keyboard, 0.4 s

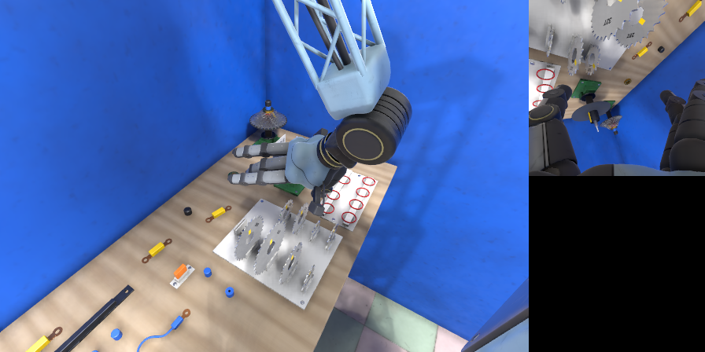R 43 417 451, -38 80 46, -91 -41 -3, 149, tips 0 -87 176, 30 122 160, 0 85 178, -30 125 157. Camera 597, -1 66 75, 100 1 0

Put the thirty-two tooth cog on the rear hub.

> a10 f3 s36 i3 q18 l18 x1
